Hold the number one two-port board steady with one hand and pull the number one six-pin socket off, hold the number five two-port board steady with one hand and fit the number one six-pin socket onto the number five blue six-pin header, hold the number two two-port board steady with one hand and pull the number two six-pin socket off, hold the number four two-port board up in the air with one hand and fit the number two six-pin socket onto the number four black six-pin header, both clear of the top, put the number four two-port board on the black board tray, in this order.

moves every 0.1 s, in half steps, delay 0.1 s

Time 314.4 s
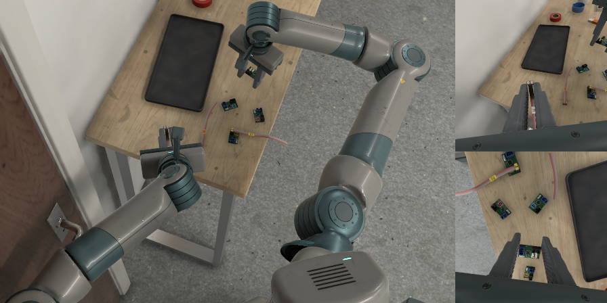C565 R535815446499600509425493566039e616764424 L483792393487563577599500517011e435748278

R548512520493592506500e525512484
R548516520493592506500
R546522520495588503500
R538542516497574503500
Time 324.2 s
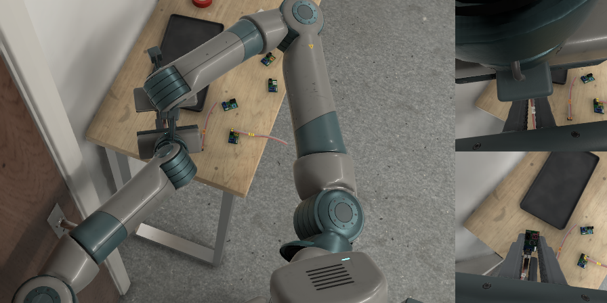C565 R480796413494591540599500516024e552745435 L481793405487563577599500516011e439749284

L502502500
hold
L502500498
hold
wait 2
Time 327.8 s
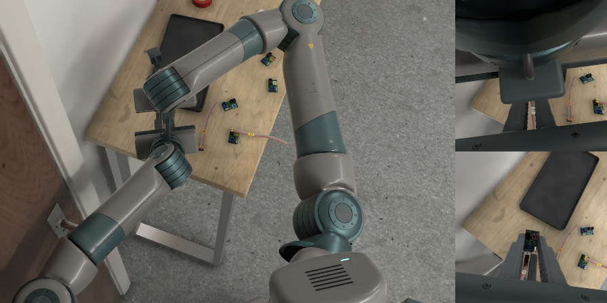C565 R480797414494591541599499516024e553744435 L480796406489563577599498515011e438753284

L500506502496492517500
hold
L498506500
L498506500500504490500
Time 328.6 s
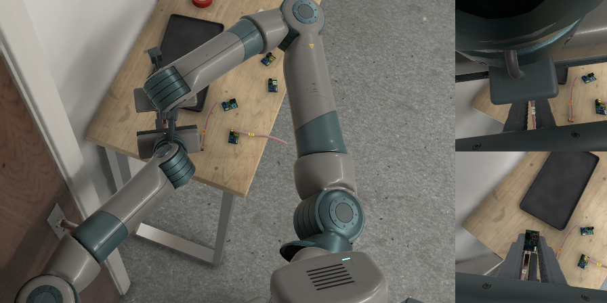C565 R480797414494591541599500516024e553744435 L480797407488563577599499516011e439752285

L502504502497492515500
L502504502496490519500
L502504502496492517500
hold
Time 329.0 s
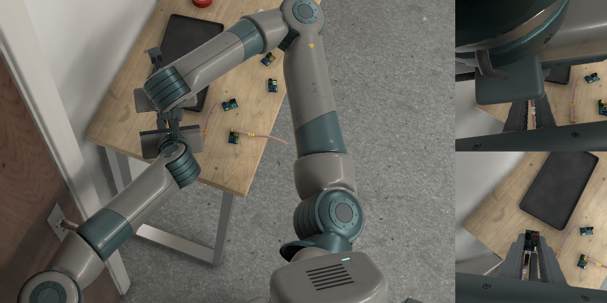C565 R480797414494591541599500516024e553744435 L481797407484562577598503518011e441751287

L500504500498500502500
L500504500501504494500
L500504500501508487500
L500504500501506487500
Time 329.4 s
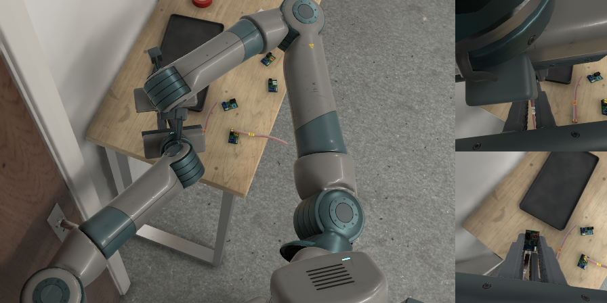C565 R480797414494591541599500516024e553744435 L480797407482562576598505519011e442750288

L500504500500504492500
hold
hold
hold
L500500498
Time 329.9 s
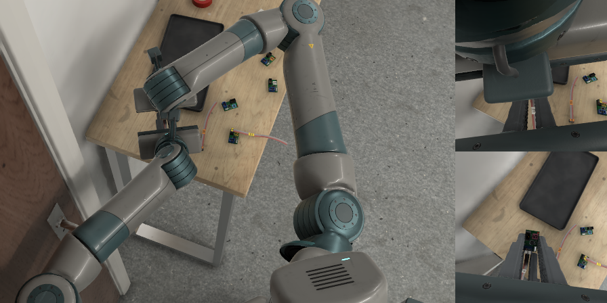C565 R480797414494591541599500516024e553744435 L480797407487562577599500516011e440752286

L502498498
L501496496
L501494496
L503494495e500504500
L501494496e500508502
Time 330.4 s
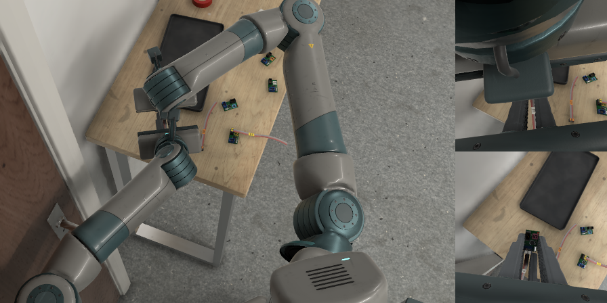C565 R480797413494591540599500516024e553744435 L480797406487563577599500516011e440751285

L501494496
hold
hold
hold
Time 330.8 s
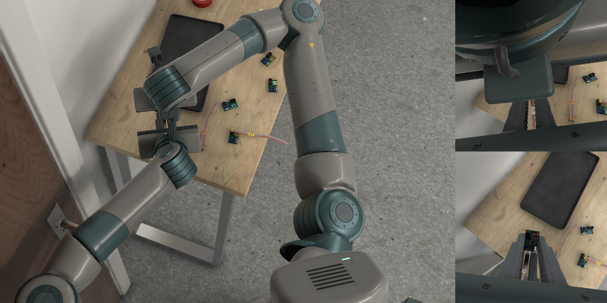C565 R480796413494591540599500516024e552744435 L480796406487563577599500516011e439752285

L502498498
L502500500500500500510
L502500500500500500507
hold
hold
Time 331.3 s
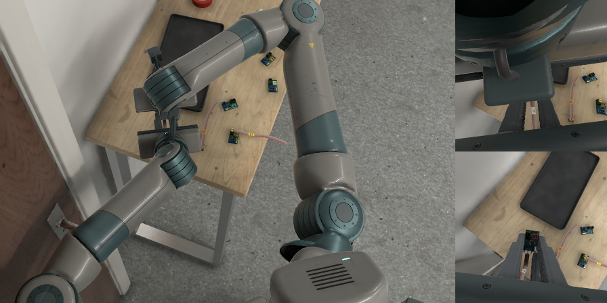C565 R480796413493591540599500516024e553744435 L480796406487563577599500516018e440752286

L501496496
L502492489
L504486481
L506482472
L507478468
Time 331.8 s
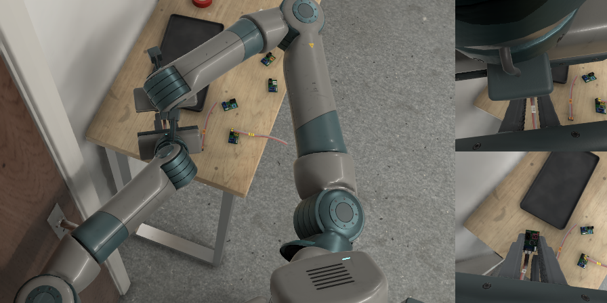C565 R480796413494591540599500516024e553744435 L481795405487563577599500516018e439752285

L506478470
L504480474
hold
hold
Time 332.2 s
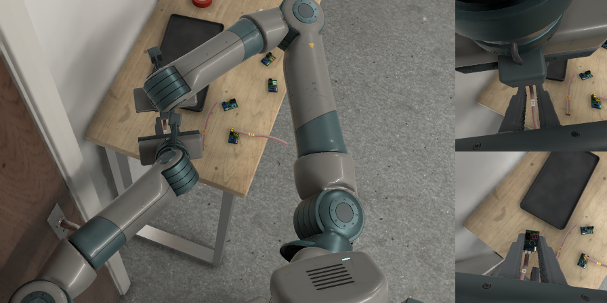C565 R480796413493591540599500516024e553744435 L481793401487563577599500516018e437749283

hold
L501498496
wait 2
R504490520499508504500 L485498499
R511484541496520509500 L470498503
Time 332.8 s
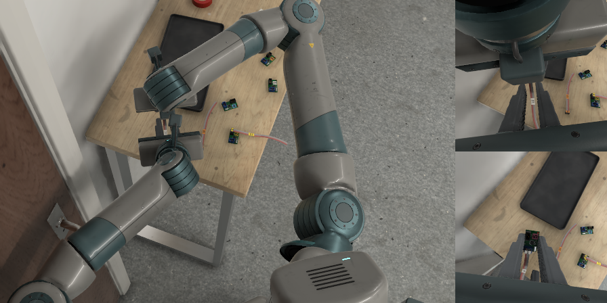C565 R480796413494591540599500516024e553744435 L482792400487563577599500516018e437749282

R526486550491542516500 L460500505
R543496544487562523500 L466500506
R555504533486576528500 L478500503
R559508526484582530500
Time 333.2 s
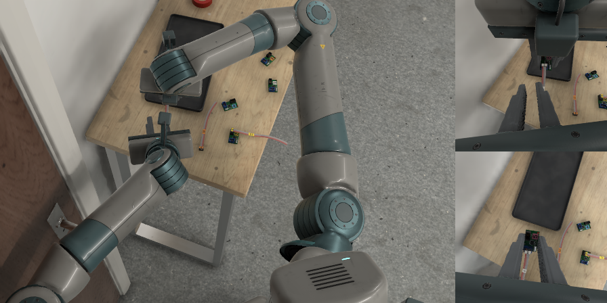C565 R484795421494593537599510492024e560746436 L476792401487563576599500516018e436749280

R561510523484584528500
R560510521483586526500
R560510521485586524500
R560510521484586522500
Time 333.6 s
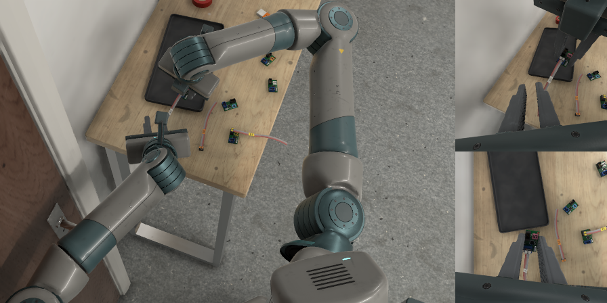C565 R494797425495595531581522446024e572750436 L475792401487563576599500516018e435749280

R560510521484586522500
R561510523484586522500
R560510521486586520500
R561510523486588518500
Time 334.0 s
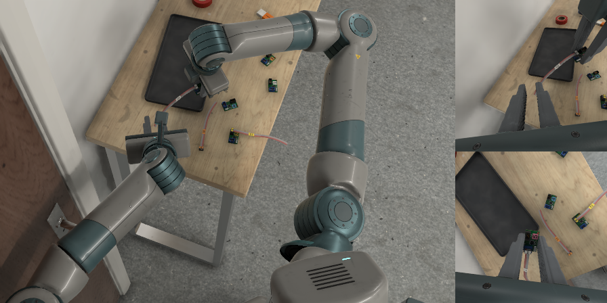C565 R504799429496597524543523413024e584754435 L475792401487563577599500516018e435749280

R560510521485588516500
R560510521485588516500
R562510521487588513500
R561510523488588511500e559522480
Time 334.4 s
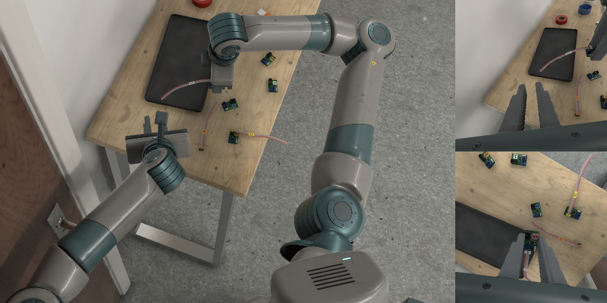C565 R513801433497598517494517402024e595757433 L475792401487563577599500516018e435749280

R561510523488588511500e553524482
R561510523488588509500e551526480 Le500504502
R560508521487590507500
R560508521487590507500 L501496496
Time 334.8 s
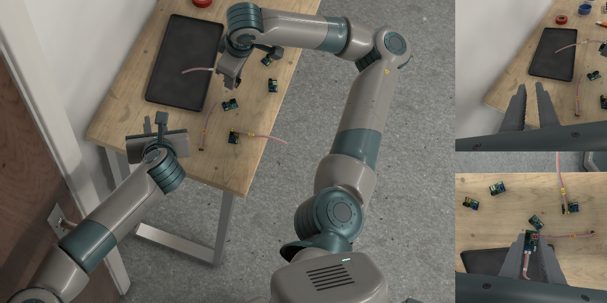C565 R522803437498599512452510413024e604760429 L475792401487563577599500516018e435750280

R560510521487590505500
R560514519488588503500
R560524511488586503500e546520475
R559542497490580500500e551526472 L502498498
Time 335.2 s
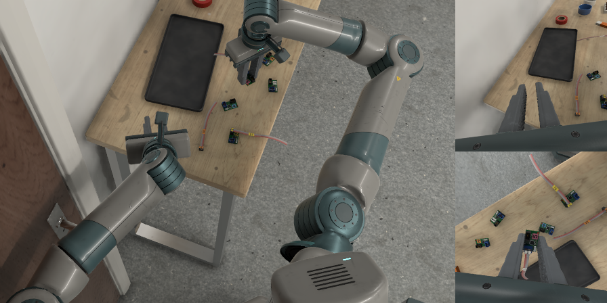C565 R533806441500600504412502452024e612763426 L475792401487563577599500516018e435750279

R548570469494560499500
R535594445496536499500
R522600434
R514594435
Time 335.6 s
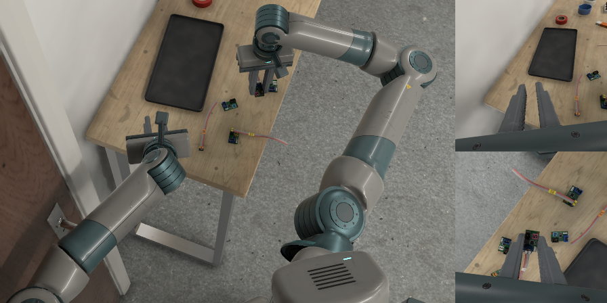C565 R540817436501600501402501483024e620767421 L475792401487563576599500516018e435750279

R509574451e525508484
R507556466e514510491
R504536481
R502520489
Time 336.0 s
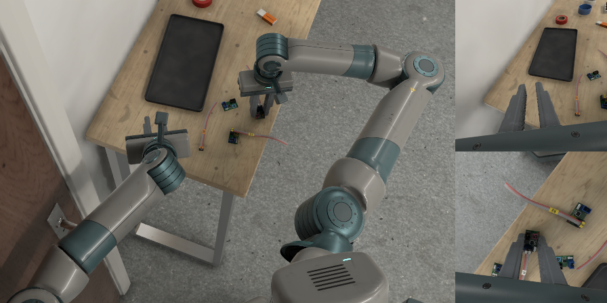C565 R541829429501600500401501484024e625768418 L475792401487563577599500516018e435750279

hold
R501502496
hold
hold
hold
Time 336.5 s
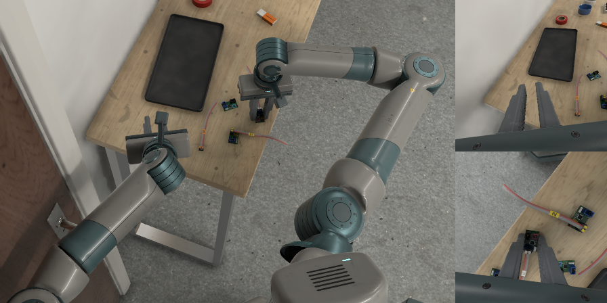C565 R541832428500600500401500484024e625768418 L475792401487563577599500516018e435750279

R502498498500500500511
hold
hold
hold
R502482498
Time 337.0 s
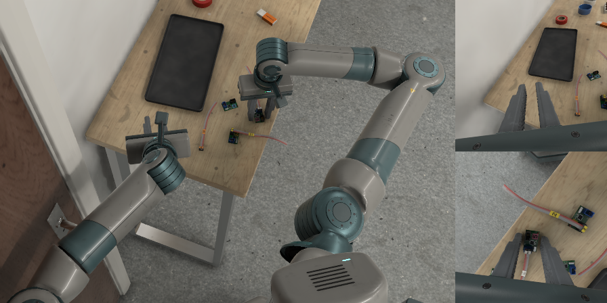C565 R541832428500600500401500483035e625768418 L475792401487563577599500516018e435750279

R502454498
R497426497500486502518
R494414493500464500500
R490426490500438500500
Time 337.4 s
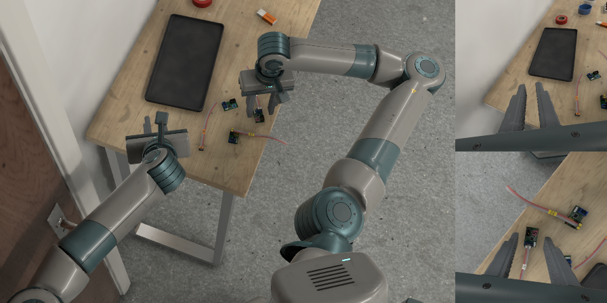C565 R541827428500600500402500482047e625768418 L475792401487563577599500516018e435750279

R487454489500422500500e476498514
R485478487500412500500e480500513
R485492487500410500500e482502510
R487498487500408500500
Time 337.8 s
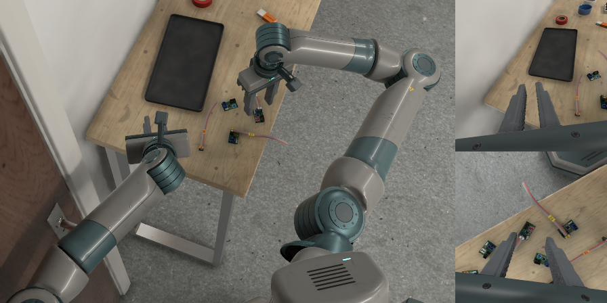C565 R539817427500600500415500447053e622767420 L475792401487563577599500516018e435749279

R487496487500408500500
R486498485500408500500
R484498485502408500500e480496511
R484498485500408500500e484498512
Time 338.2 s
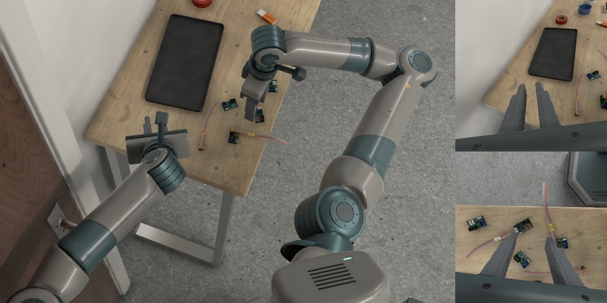C565 R537817425500600500459500409053e620766421 L475792401487563577599500516018e435749280

R485498487500406500500e482498510
R487498487500406500500e486498509
R485496487500408500500e484496510
R484498485500408500500
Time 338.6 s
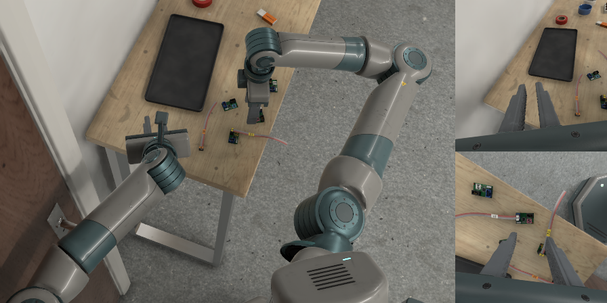C565 R534817423500600500511500401053e617766423 L475792401487563577599500516018e435750280

R484498485500408500500
R484498485500408502500
R485496487500408502500
R485496487500408502500
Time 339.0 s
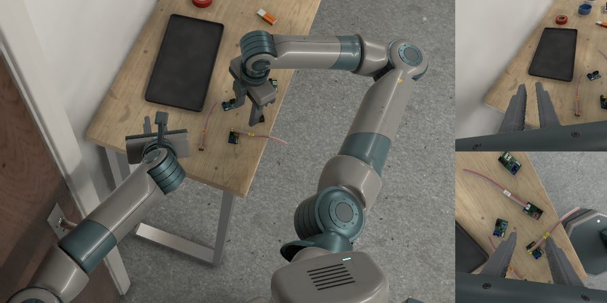C565 R532818421500600500553499415053e615765424 L475792401487563577599500516018e435750280

R487496487500408500500e479498509
R487498487500408500500e479500509
R485498487500408500500e482500510
R485498487500408500500
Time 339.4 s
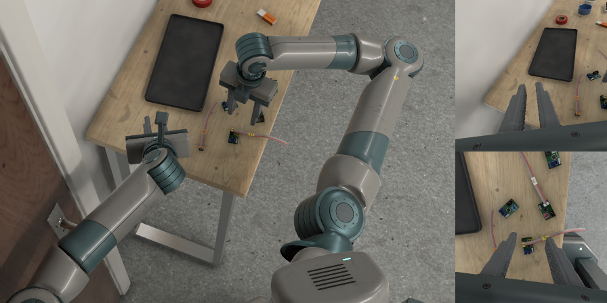C565 R529817419500600500591500459053e612764426 L475792401487563576599500516018e435749280

R485498487500408500500
R486498485500406500500
R484498485500406502500
R484498485500408502500
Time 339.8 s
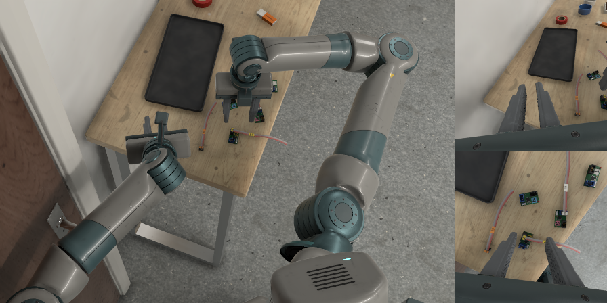C565 R526818417501600500599499510053e609763427 L475792401487563577599500516018e435750280

R485498487500408502500
R487496487500408500500
R487496487500408500500
R484496485500408500500
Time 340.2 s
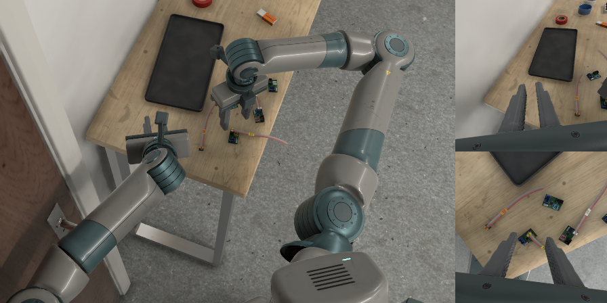C565 R524818416500600500585500553053e607762428 L475792401487563577599500516018e435750280

R484498485500408500500
R485504487500410500500
R487514487500414500500
R490528490500430502500
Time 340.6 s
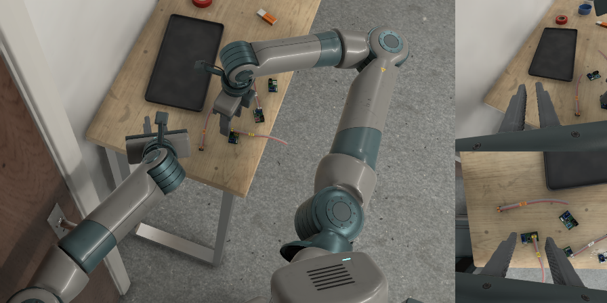C565 R521818414501600500541500591053e604761430 L475792401487563577599500516018e435750280

R494542491500454502500
R499542494
R501528496500492500500
hold
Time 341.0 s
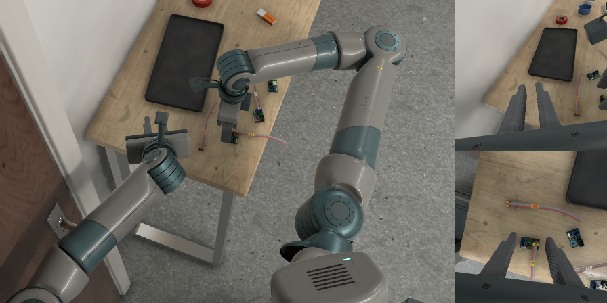C565 R520824413500600500516500599053e603761430 L475792401487563576599500516018e435750280

hold
hold
R500510498
R500520498
R500530498500502500500
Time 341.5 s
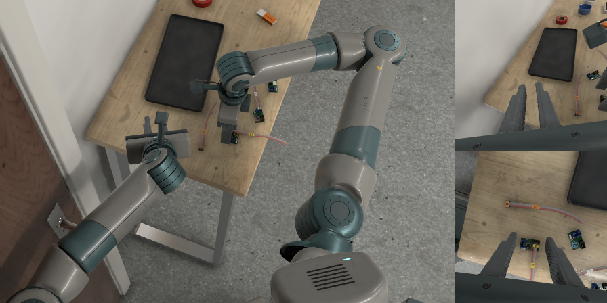C565 R520825413500600500516500599053e603761430 L475792401487563577599500516018e435750280

R500530498
R500526498
R500520498
hold
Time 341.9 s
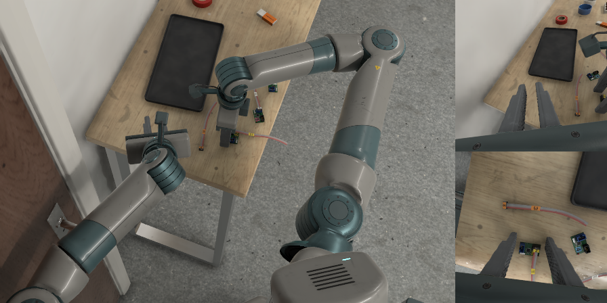C565 R520831413500600500517500599053e602761430 L475792401487563576599500516018e435750280

hold
hold
R502500498500500500460
R502500498500500500460
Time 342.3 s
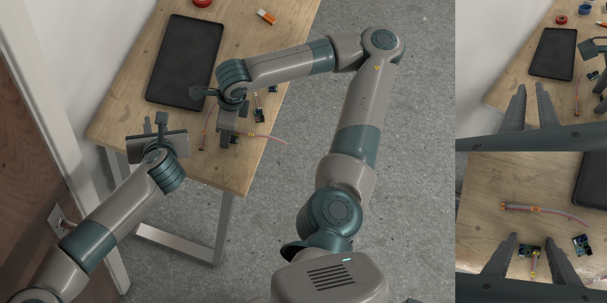C565 R520832413500600500517500599053e602761430 L475792401487563577599500516018e435750280

R502502498500500500460
hold
R502496498
R502470498
R500438498
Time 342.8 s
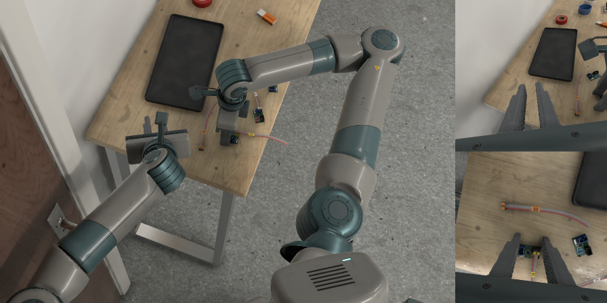C565 R520832413500600500517500599039e602761430 L475792401487563577599500516018e435750280

R490398500502508502500
R475378506507518503500
R442386515513540503500
R411406524520562506500
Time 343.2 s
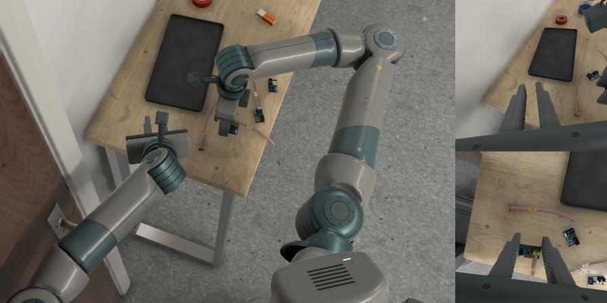C565 R518819413499600501520499598039e601760431 L475792401487563577599500516018e435750280

R386428532525578509500
R375440535528584514500e362464525
R373446535527586519500e369460517
R373448535528586524500 L502498500
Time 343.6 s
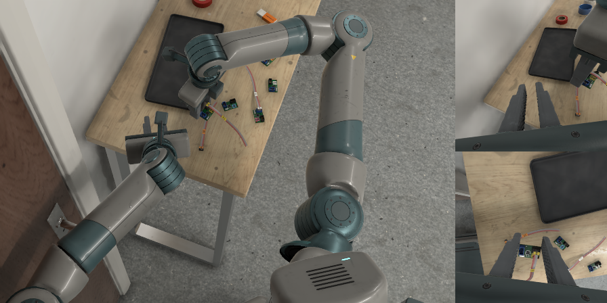C565 R499805419498599515560489579039e582755435 L475792401487563576599500516018e435750280

R373448535527586529500 L500500510
R376450532527584531500 L498502525
R387460515524576532500 L495504540
R407474496521564528500 L494506546502500498500
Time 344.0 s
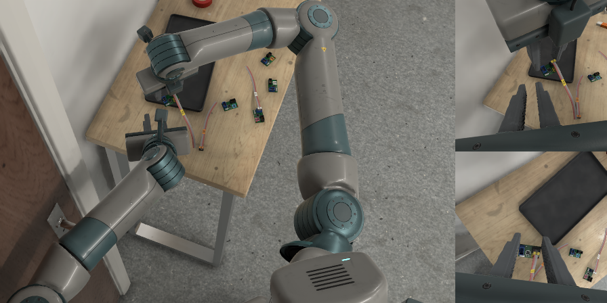C565 R481798424495596529589491545039e561749436 L475793403487563577599500516018e436750281

R441492474515542521500 L495506540
R471504463509524512500 L497504531
R493506469 L498500517
hold
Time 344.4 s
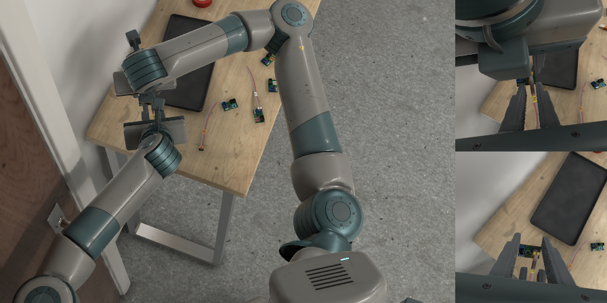C565 R469796423493591540598500517039e547747435 L473794410488563577599499516018e439751285

hold
hold
R501498496
hold
L500498500498500502500
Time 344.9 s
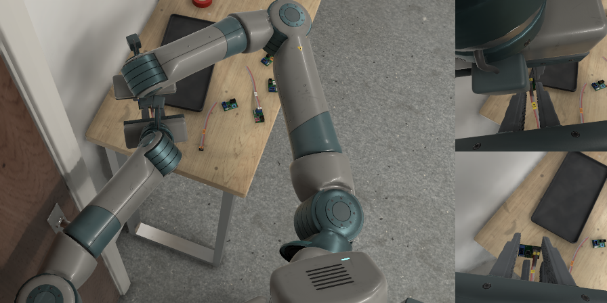C565 R469797421493591540599500516039e546747435 L473794411488563577599499516018e440751285

L499502504499500504500
L500504508499500506500
L500506510499500506500
L498506511
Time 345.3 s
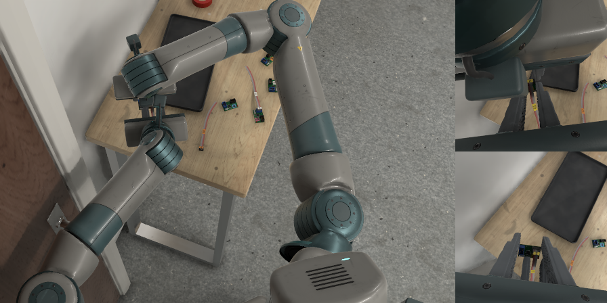C565 R469797421493591540599500516039e546747435 L473795413487563576599501516018e440751286

L497506507
L499504504
hold
hold
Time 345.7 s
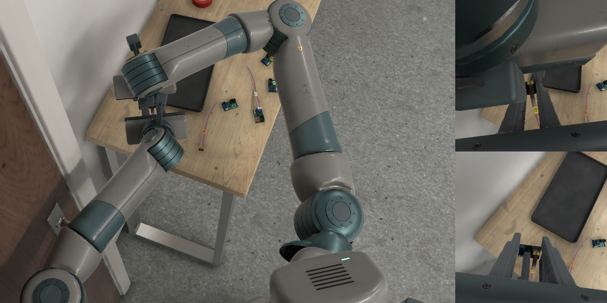C565 R469797421493591540599500516039e546747435 L473796414486563576599503516018e442751288

hold
hold
L503500495500500500482
hold
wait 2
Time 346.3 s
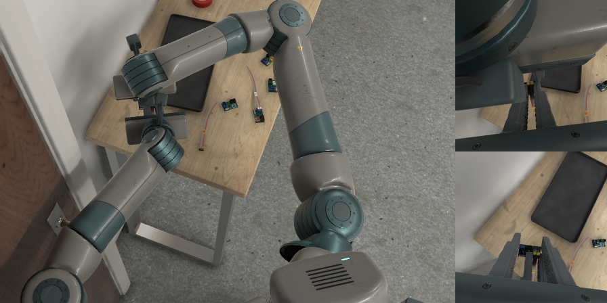C565 R469797420493591540599500516039e546747435 L473796414486563577599503516011e442752288

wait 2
L501496496
L503492493
L503488493
L502486491
L504484491
L504480489
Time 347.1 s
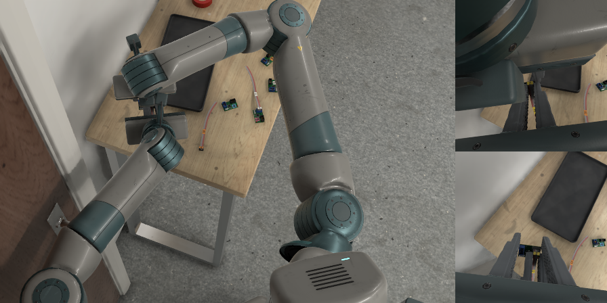C565 R469796420493592540599500516039e546747435 L473796414486563576599503516011e442751288

L505474485
L506470480
L506472472
L506482470
